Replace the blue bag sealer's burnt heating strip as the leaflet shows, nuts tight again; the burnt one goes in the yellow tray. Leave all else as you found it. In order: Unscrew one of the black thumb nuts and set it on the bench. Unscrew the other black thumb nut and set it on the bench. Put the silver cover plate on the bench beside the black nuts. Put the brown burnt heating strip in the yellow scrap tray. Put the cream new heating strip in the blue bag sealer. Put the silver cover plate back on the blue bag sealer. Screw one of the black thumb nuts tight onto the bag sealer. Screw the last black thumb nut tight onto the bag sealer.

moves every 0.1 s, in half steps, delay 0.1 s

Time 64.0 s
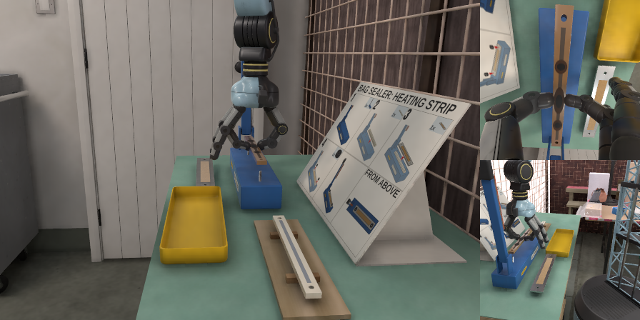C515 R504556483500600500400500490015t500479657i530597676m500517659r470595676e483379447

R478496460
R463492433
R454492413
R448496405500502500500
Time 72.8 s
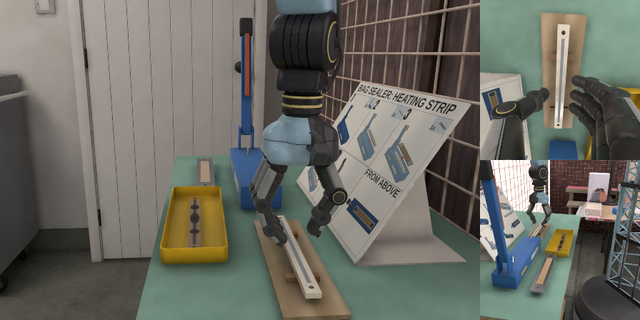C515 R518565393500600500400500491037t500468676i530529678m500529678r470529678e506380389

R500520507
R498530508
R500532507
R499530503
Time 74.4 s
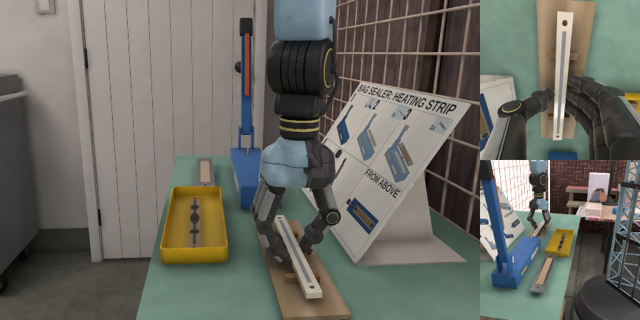C515 R518573394501600500400501490018t500479675i530521677m500521678r470521678e508388397

Rt500526488i500484495m500483495r500484495
Rt500531484i500482493m500482493r500482493
hold
Rt500530485i500483494
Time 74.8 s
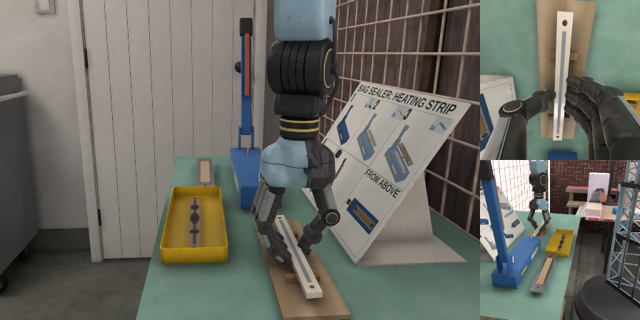C515 R518573394501600500400501490015t500481675i530519677m500519678r470519677e508388397

Rm500482493
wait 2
R500484500
R500462500
R499432503
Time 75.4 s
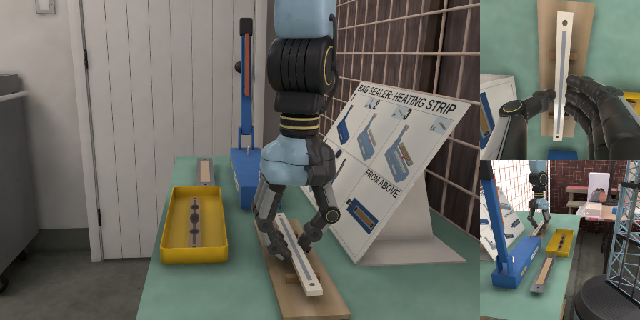C515 R518571394501600500400501490015t500481675i530519678m500519678r470519677e508387397

R497412514
R492418545e467424485
R489440573e470446521
R485470598e478476556
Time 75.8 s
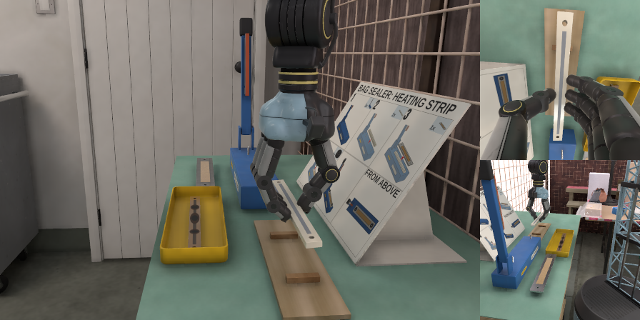C515 R517554402501600500400501490015t500481675i530519678m500519678r470519677e501370395

R486492610e482496574
R484504611e484508580
R481504610e481508580
R481502610e480508574
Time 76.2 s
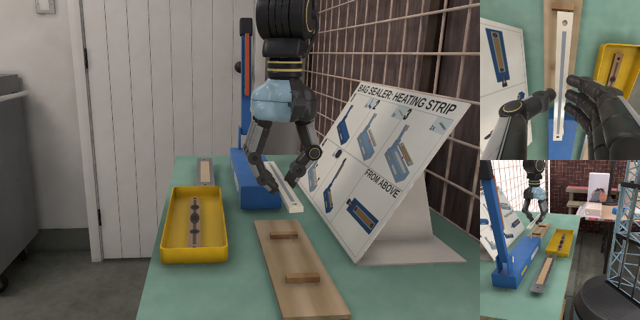C515 R514553422501600500400501490015t500481675i530519678m500519678r470519677e498370407

R484502611e479510572
R486502610e478512568
R484502611e477512566
R481502610e477514561
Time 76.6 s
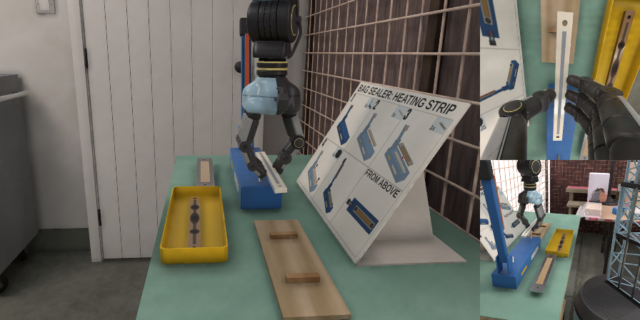C515 R510554445500600500400500490015t500481675i530519678m500519678r470519677e494372422

R483502609e477516559
R485502608e478518556
R485502601e479516550
R487502578e485516537
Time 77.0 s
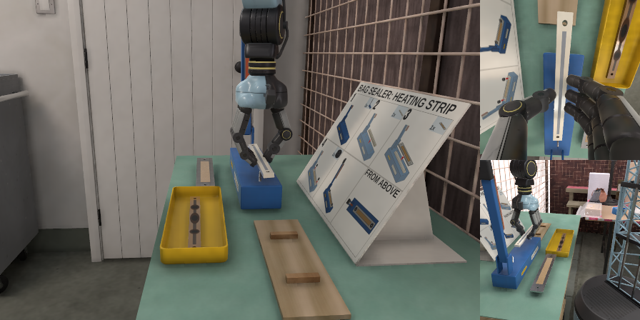C515 R506555471500600499400500491015t500481675i530519678m500519678r470519677e488376437

R492502552e490510525
R498500523t500529486i500482493e494504513
Re498500504
hold
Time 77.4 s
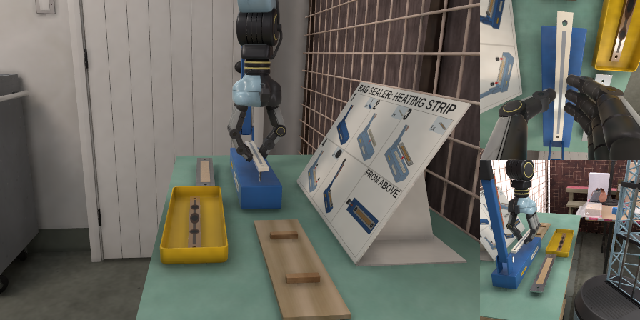C515 R505555478500600499400500490015t500481675i530519678m500519678r470519677e486377441

hold
hold
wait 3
R498500513
R497504525
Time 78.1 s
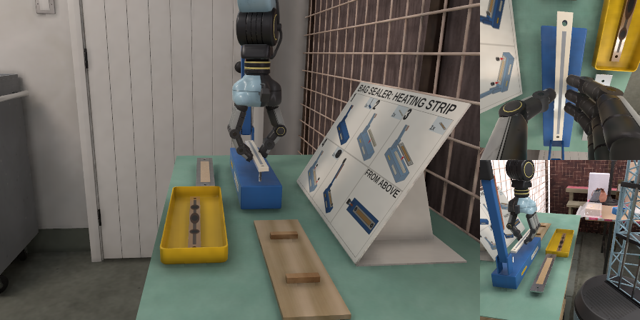C515 R505555478500600500400500490015t500481675i530519678m500519678r470519677e486377441

R497506530
R497508525498502501500
R497510514
R499512506
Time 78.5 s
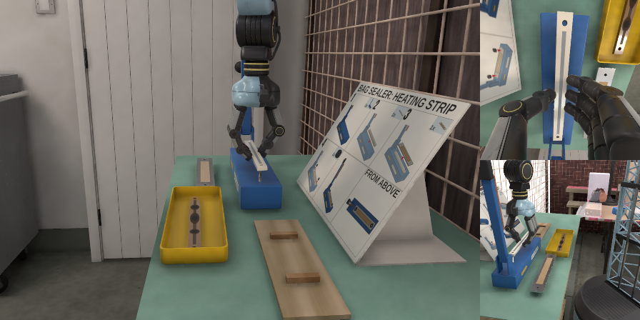C515 R505556483500600499400500491015t500481675i530519678m500519678r470519677e486379443

R500512500
R500510500
hold
hold
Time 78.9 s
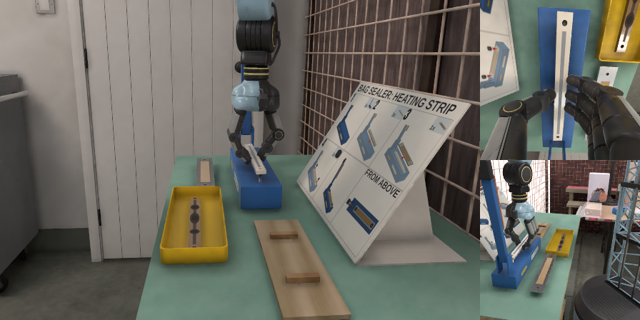C515 R505559483500600499400500491015t500481675i530519678m500519678r470519677e486382444

hold
R500506500
R500512500
R500514500
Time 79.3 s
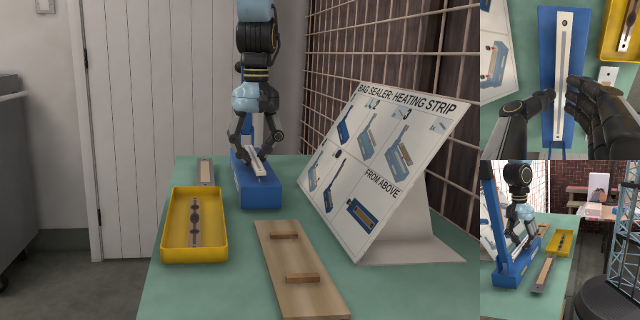C515 R505560484500600499400500491015t500481675i530519678m500519678r470519677e486382444

R500512500
R500508500
Rt500528486r500482493
hold
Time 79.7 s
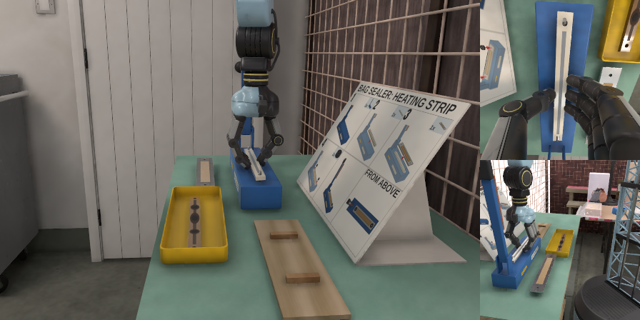C515 R504562484500600499400500491015t500480675i530519678m500519678r470519677e487385445

hold
Rt500515494i500491497m500490497r500491497
Rt500501500i500499500m500499500r500499500
Rt500499500i500501500m500501500r500501500
hold
Rt500500499i500501500m500501500r500501500
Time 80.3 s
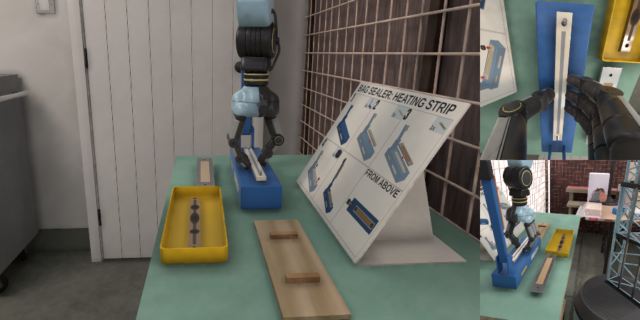C515 R505562484500600499400500491019t500478675i530521678m500520678r470520678e487385445

Ri500501500m500501500r500501500
Rt500496500i500505500m500506500r500505500
Rt500494500i500505500m500507500r500507500
Rt500493500m500508500r500508500
Rt500494501i500503500m500506500r500507501
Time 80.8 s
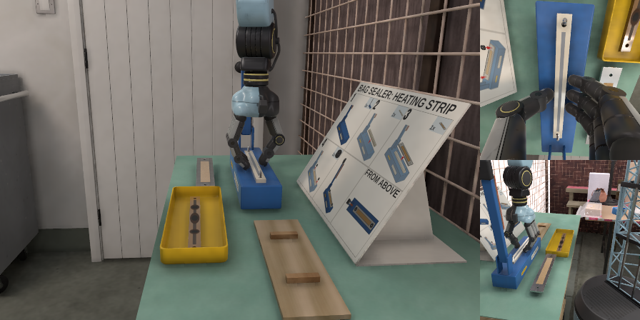C515 R505562484500600499400500491025t500475675i530524678m500524678r470524677e487385445

R500494500t500495501i500503500m500506500r500507501
R500478500t500493501i500506500m500509500r500510501
R484468508t500491500i500509500r500509500
R456468525t500490500i500511500m500507500r500508500
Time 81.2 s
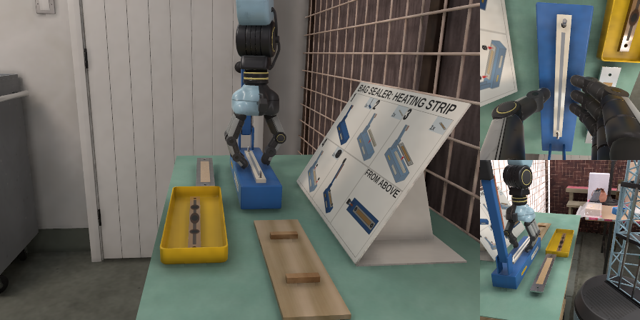C515 R505560484500600499400500491040t500469676i530528678m500532678r470532678e487383445

R429478541t500491500i500510500m500506500r500505500
R414490551500500500500i500506500
R408498552e433490567
R409502554
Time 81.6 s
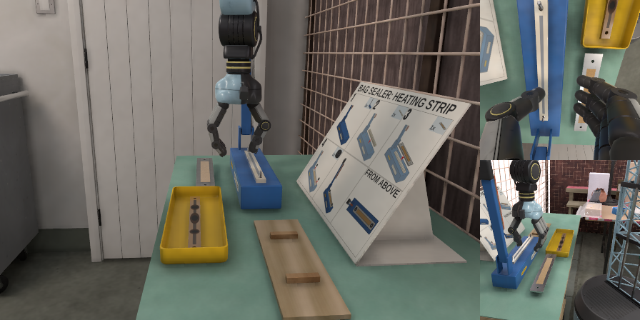C515 R492555491500600499400500491057t500459676i530540678m500540678r470540678e478378452

R417518549
R435548535500500500500
R460560522
R483552511
